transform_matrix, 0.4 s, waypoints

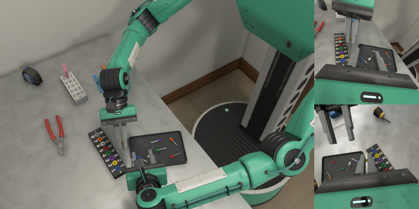R 689 -82 903, 32 56 -77, 87 -50 0, 7. L 672 0 921, -45 -79 -41, -87 49 0, 40. Camera 937 394 1809, -38 -46 -80, -77 64 0
right matrix: 0.380 0.869 0.318 0.689 0.665 -0.496 0.558 -0.082 0.642 0.000 -0.766 0.903; gripper: 0.007
left matrix: -0.199 -0.869 -0.452 0.672 -0.354 0.494 -0.794 0.000 0.914 0.002 -0.406 0.921; gripper: 0.040

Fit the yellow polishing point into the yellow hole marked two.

right matrix: 0.426 0.869 0.251 0.728 0.752 -0.495 0.435 -0.089 0.503 0.003 -0.864 0.871; gripper: 0.000
left matrix: -0.200 -0.868 -0.454 0.670 -0.351 0.497 -0.794 0.013 0.915 0.000 -0.404 0.925
